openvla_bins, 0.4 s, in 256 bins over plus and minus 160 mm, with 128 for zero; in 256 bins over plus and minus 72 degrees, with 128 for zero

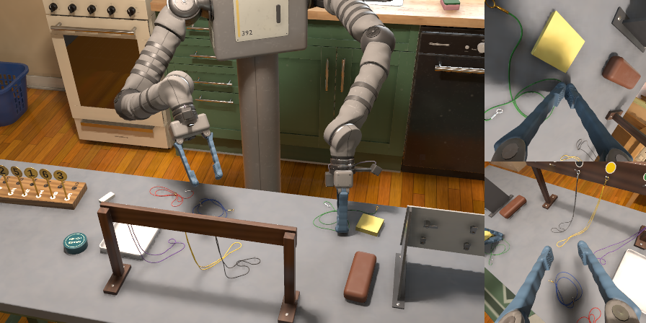R -94 40 1569, 33 94 -12, -91 28 -30, 50. L 270 179 1627, 2 99 15, -7 15 -99, 0. Camera 1965, -5 -80 -60

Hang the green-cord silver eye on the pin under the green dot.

128 128 128 128 128 128 103 87 135 122 127 133 132 0
